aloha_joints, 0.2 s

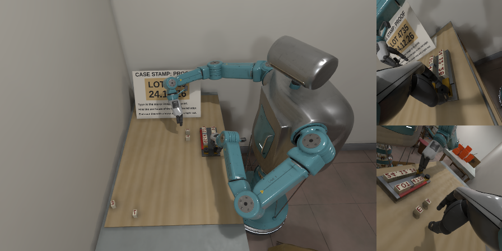R joints 83 33 -75 63 -69 82 109, 547 -181 107, -7 -4 -100, -15 99 -3, 22, tips 15 21 124, 15 73 125, 6 43 74. L joints 59 28 -76 125 43 -70 23, 355 -14 55, 0 1 -100, -41 91 1, 12, tips 15 -27 124, 15 -65 126, 7 -45 64. Torso joints 276. Base. Camera 513 650 925, -1 -70 -72, -100 3 -1
[1.028, 0.490, -1.324, 2.177, 0.758, -1.223, 0.399, 0.13, 0.015, -0.027, 0.124, 0.015, -0.065, 0.126, 0.007, -0.045, 0.064, 1.456, 0.581, -1.315, 1.106, -1.208, 1.428, 1.896, 0.23, 0.015, 0.021, 0.124, 0.015, 0.073, 0.125, 0.006, 0.043, 0.074, 0.276, 0.000, 0.000, 0.000]

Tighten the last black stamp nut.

[1.177, 0.497, -1.392, 2.005, 1.241, -1.059, -0.231, 0.00, 0.016, -0.038, 0.121, 0.016, -0.053, 0.122, 0.007, -0.045, 0.064, 1.459, 0.583, -1.314, 1.110, -1.208, 1.430, 1.899, 0.23, 0.015, 0.021, 0.124, 0.016, 0.073, 0.125, 0.006, 0.043, 0.074, 0.275, 0.000, 0.000, 0.000]
